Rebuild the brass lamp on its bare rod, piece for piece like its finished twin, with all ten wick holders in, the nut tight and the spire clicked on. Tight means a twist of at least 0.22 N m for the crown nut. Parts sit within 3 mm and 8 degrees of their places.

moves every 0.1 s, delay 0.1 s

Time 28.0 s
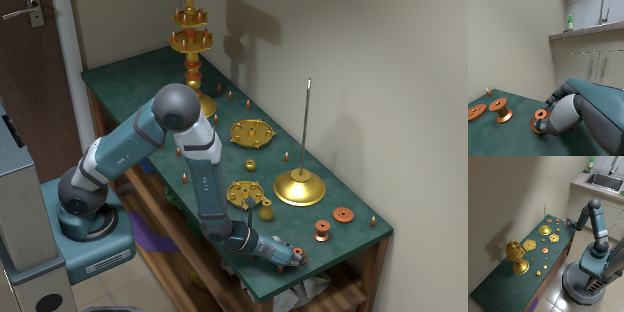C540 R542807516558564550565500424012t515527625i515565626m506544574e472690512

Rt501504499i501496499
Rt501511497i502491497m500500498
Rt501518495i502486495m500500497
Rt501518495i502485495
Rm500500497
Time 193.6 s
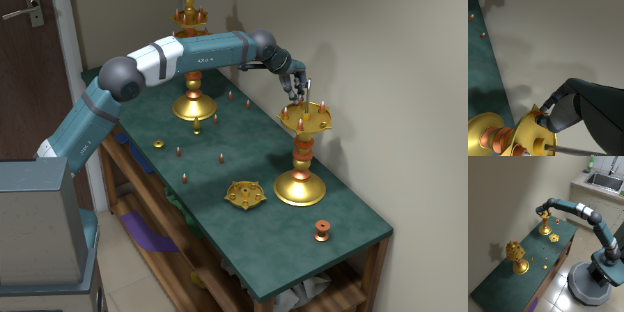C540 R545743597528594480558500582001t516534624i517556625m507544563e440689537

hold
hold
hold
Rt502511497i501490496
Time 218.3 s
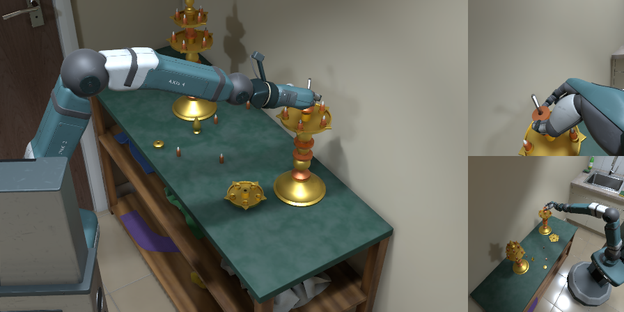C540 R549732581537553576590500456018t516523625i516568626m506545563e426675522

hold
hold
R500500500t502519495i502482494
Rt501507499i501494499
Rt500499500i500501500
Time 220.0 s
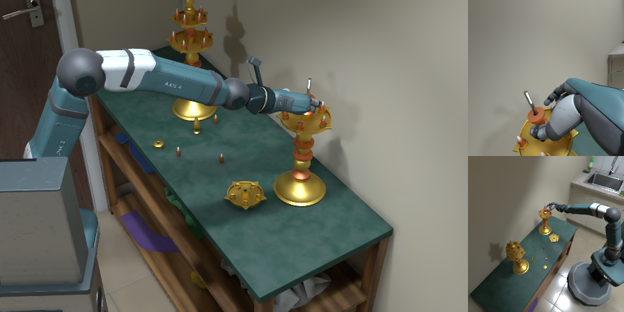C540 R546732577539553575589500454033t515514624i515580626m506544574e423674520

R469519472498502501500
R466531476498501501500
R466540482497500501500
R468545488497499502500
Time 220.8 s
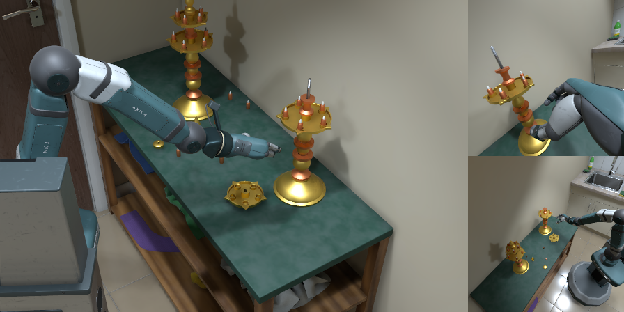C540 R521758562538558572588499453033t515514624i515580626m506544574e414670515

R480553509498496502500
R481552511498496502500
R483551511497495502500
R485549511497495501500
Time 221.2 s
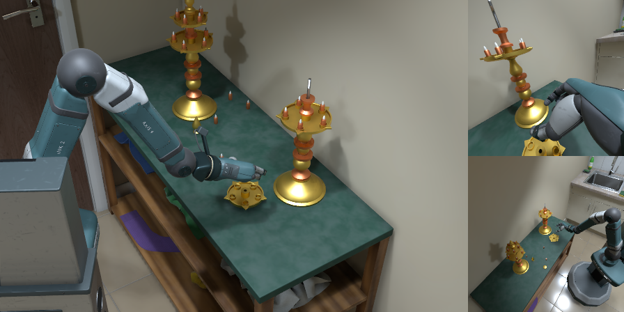C540 R512781565533562571591500458033t515514624i515580626m506544574e426675521

R490540510
R495528508500498501500
R498515505
hold
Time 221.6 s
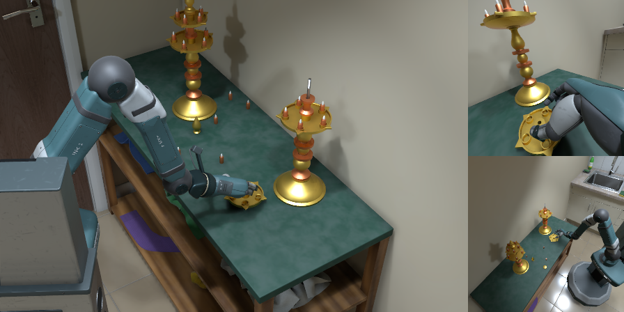C540 R508798569528564571593500463033t515514624i515580626m506544574e438684528

hold
hold
R503504502t500505500i500495500
R505509505500499500500
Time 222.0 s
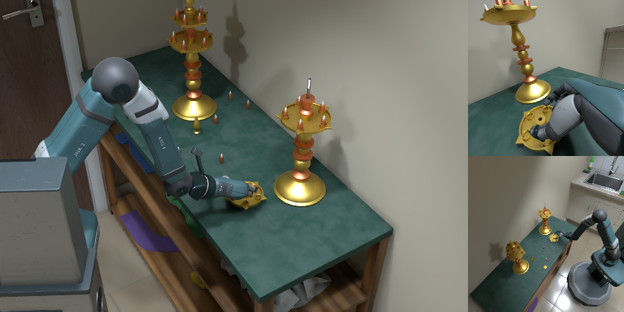C540 R508799570528564572593501463033t515514624i515579626m506544574e439685529

R505513506t500505500i500494500
R503515504t500504500i500496500
R502513502t500501500
R500509500t500509498i501490498m500500499
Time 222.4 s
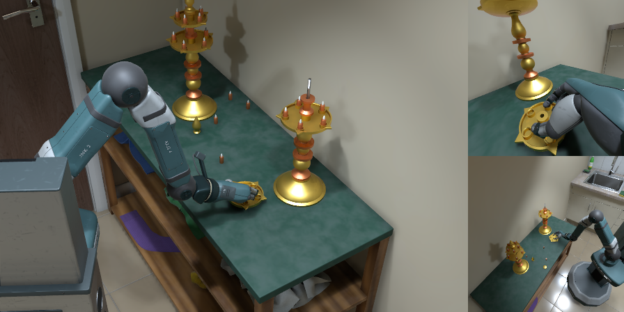C540 R509805572527564572593501464024t515519624i515573626m506544574e443689531

R500505500t500503499i500495499m499500500
R500502500t500501500i500501500m500500501
Rm500500501
hold
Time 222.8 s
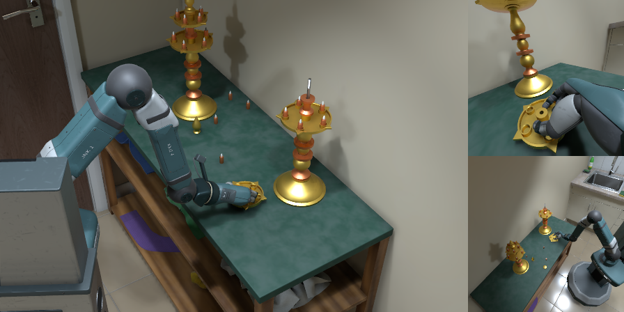C540 R509807572527564572593501464019t515522624i516569625m506543574e445691532

Rt500505500i500496500
Rt500512500i500490500
Rt500512500i500490500
Rt500510500i500491500
Rt501504498i501496498m500500499
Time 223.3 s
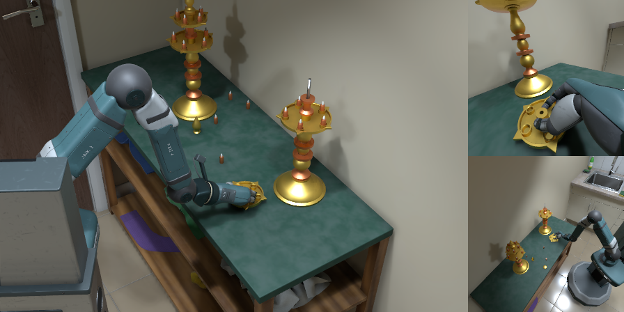C540 R509807572527564572593501464010t515529625i515564626m506544574e445691532

Rt501510496i502489496m500500497
Rt502516494i503484493
Rm500500497
Rt502518494i503483494m500500497
Rm500500497
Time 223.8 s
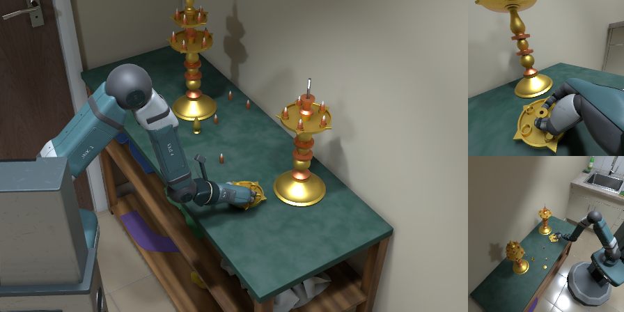C540 R509807572527564572593501464008t515530624i516563625m506544572e445691532

R500498499m500500497
R500492500m500500497
R500484500
R499472500t503517495m500500497
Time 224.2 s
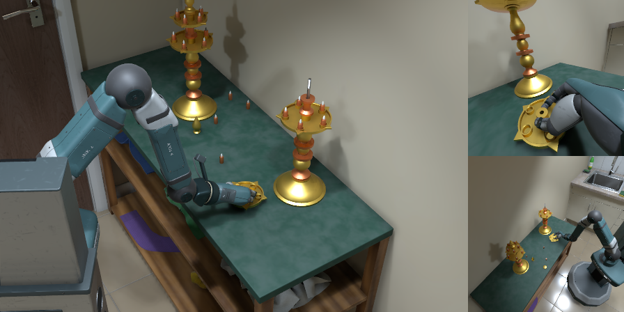C540 R509806572527564572593501464008t514530624i517563625m506544568e444690532

R497461500
R496451501500499499500m500500497
R495445501
R495443501500499500500
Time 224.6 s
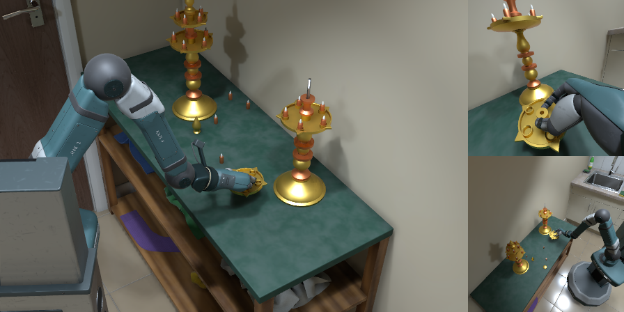C540 R509794572527564572593501464008t514530624i517563625m506544565e433680527

R496443502t505517495m500501499
R497443502500499500500
R498443503
R500443503500499500500
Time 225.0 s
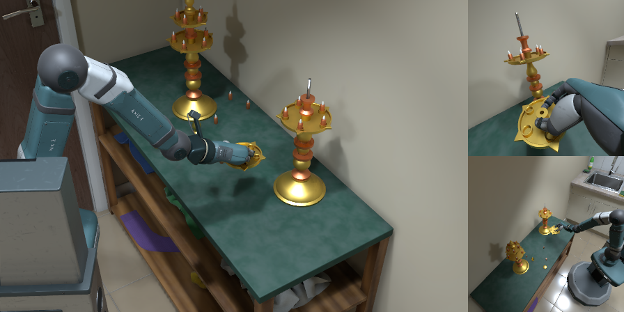C540 R507768572526564572594500465009t515530624i517563625m506545563e413670518

R502443504
R506443504
R510444505
R515446505
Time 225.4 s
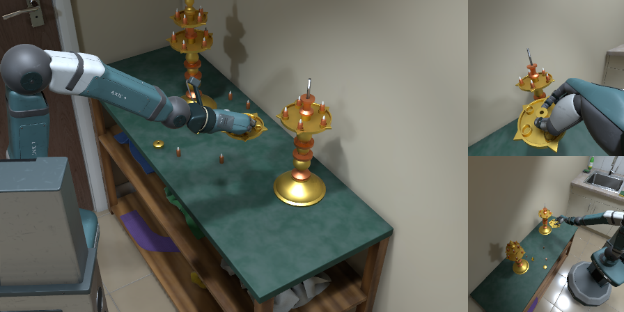C540 R508744574526564572594500466009t515530624i517563625m506545563e399667511

R520447506500501500500
R525449506
R529452507500501499500
R535458507500502499500
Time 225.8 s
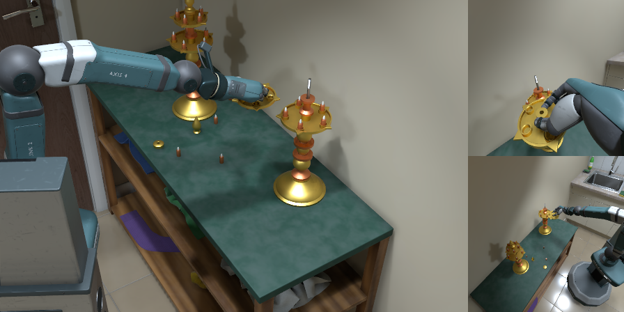C540 R516722576526565572594500465009t515530624i517563625m506545563e398667510

R540463507
R545471507501502499500
R547479507501503499500
R542489505
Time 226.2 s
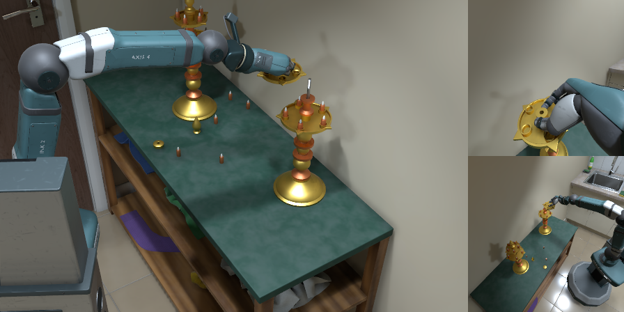C540 R533707580528565571593500463009t515530624i517563625m506545563e409669515

R534498503
R521505501501501499500
R511509500
R505507500
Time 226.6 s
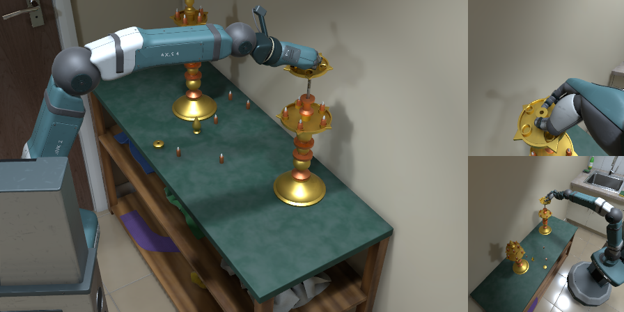C540 R547706582530565570592500461009t515530624i517563625m506545563e422674520

R502503499
R500500499500500500500
hold
hold
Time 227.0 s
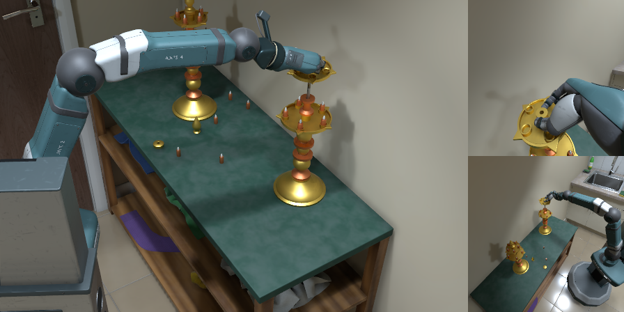C540 R549708582530564570592500460009t515530624i517563625m506545563e423674521

hold
R499500500
R499502500
R499503500
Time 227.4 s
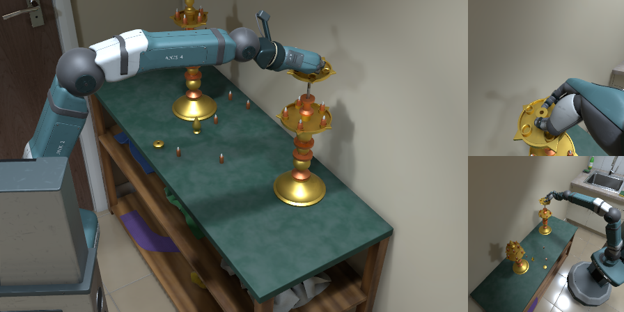C540 R549708582530564570592500460009t515530624i517563625m506545563e423674521

R499503499
R499503499
R499504499
R499504500t505517495
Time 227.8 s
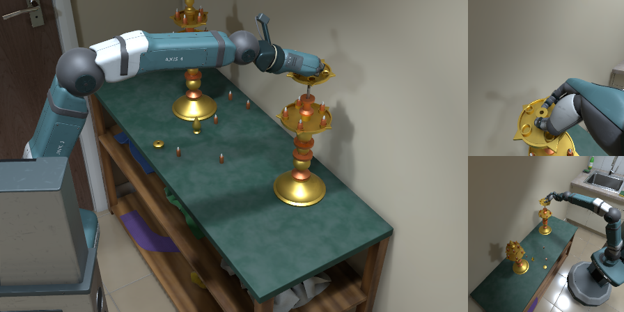C540 R549710582530564570592500460009t515530624i517563625m506545563e423674521

R499504500
R499503500
R499503499
R499504499
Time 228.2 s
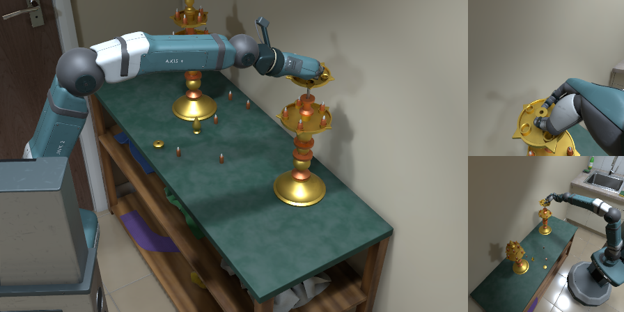C540 R549712582530564570592500460009t517530624i517563625m506545563e424674521

R499504500
R500503500
hold
hold
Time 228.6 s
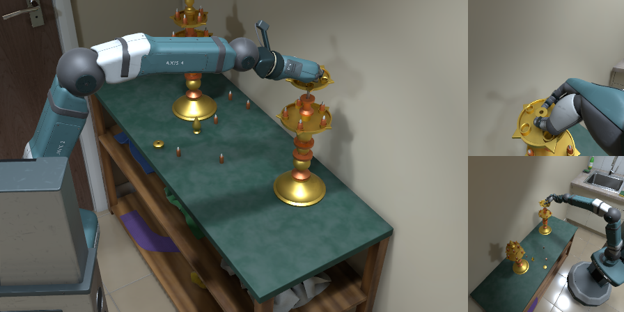C540 R549714582530564570592500460009t517530624i517563625m506545563e424674521

R499498500
hold
hold
R499505500
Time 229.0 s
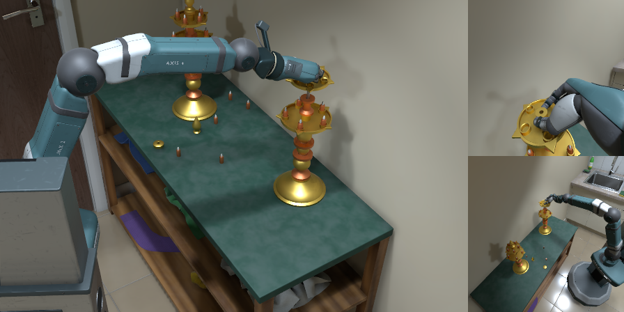C540 R549715582530564570592500460009t517530624i517563625m506545563e424674521

R499513499t502517494
R499521500
R499524500
R499523499
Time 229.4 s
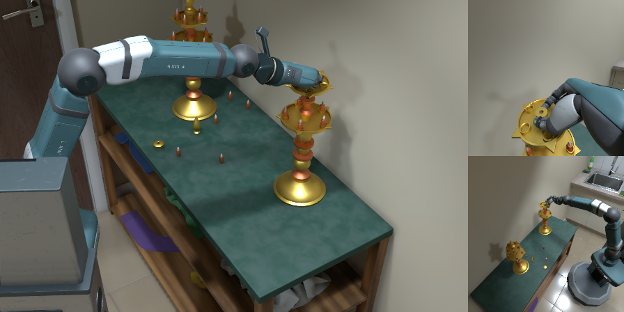C540 R549719582531564571592500460009t518530624i517563625m506545563e424675521

R500516500
R498504499
R499500499
hold
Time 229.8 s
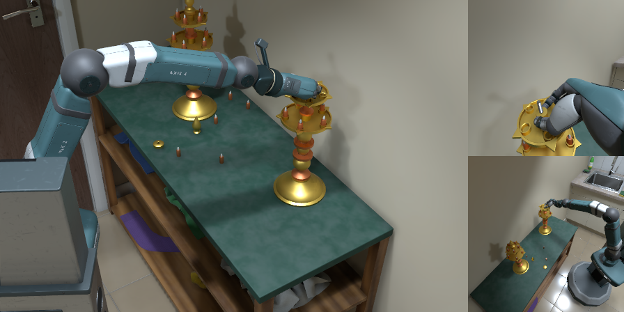C540 R548726582530564570592500461008t517531624i516564625m506545563e425675521

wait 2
Rt502516495
R499499500t501508498i501491497
Rt500500499i500499500
Rt500498500i500502500
Rt500496500i500504500
Rt500492501i500508500m500499503
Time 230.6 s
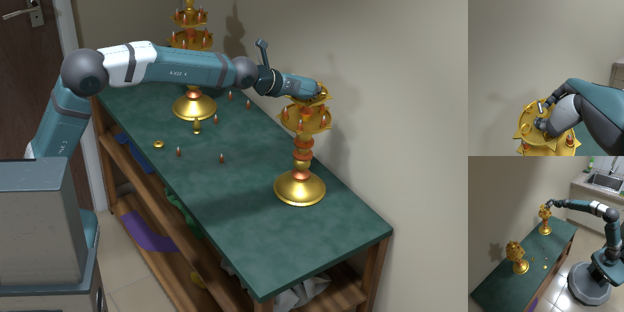C540 R548726582530564570592500460011t517529624i516565626m506545563e425675521

Rt499492501i499508500m500500506
Ri499505500m500500506
Rm500500506
Rt499499500i499502500m500499505
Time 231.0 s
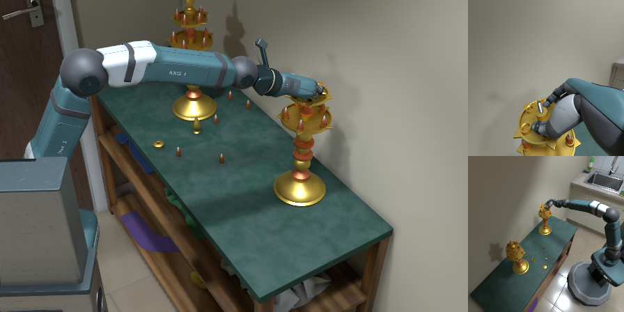C540 R548726582530564570592500460022t516521625i516572625m506544568e425675521

Rm500499504
R497496496m500500503
R491489488499501500500
R482484483498500500500
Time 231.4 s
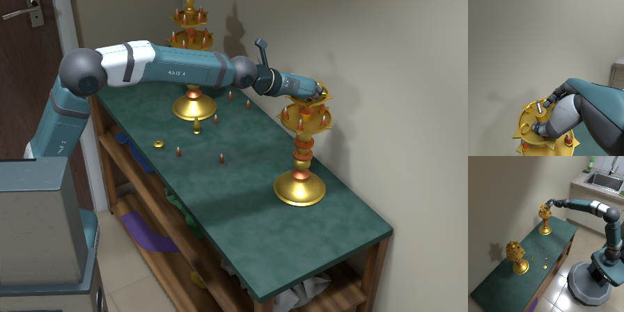C540 R548726581530564570592500460023t515520625i515573625m506543573e425675521

R472484483497499500500
R463490489495496500500i500499500
R455498497492493500500
R453509505490490500500
